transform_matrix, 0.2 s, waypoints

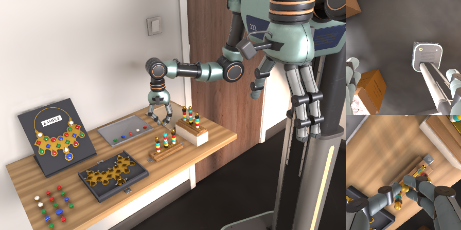R 418 -265 130, 0 0 -100, -93 37 0, 4, tips 0 -12 145, 12 8 147, -12 11 147. L 349 384 496, 0 0 -100, 0 -100 0, 126, tips 0 75 145, 12 -74 147, -12 -74 147. Base. Camera 630 745 739, -22 -84 -49, -95 29 -8
right matrix: -0.375 -0.927 0.002 0.418 -0.927 0.375 0.003 -0.265 -0.004 0.000 -1.000 0.130; gripper: 0.004; thumb: 0.000 -0.012 0.145; index: 0.012 0.008 0.147; middle: -0.012 0.011 0.147
left matrix: 1.000 0.000 -0.002 0.349 0.000 -1.000 0.000 0.384 -0.002 0.000 -1.000 0.496; gripper: 0.126; thumb: 0.000 0.075 0.145; index: 0.012 -0.074 0.147; middle: -0.012 -0.074 0.147
base: 0.000 0.000 0.000

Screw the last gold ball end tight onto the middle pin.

right matrix: -0.225 -0.974 0.000 0.422 -0.974 0.225 0.002 -0.231 -0.002 0.001 -1.000 0.125; gripper: 0.000; thumb: 0.000 -0.007 0.143; index: 0.012 0.005 0.145; middle: -0.012 0.006 0.146
left matrix: 1.000 0.000 -0.001 0.349 0.000 -1.000 0.000 0.385 -0.001 0.000 -1.000 0.495
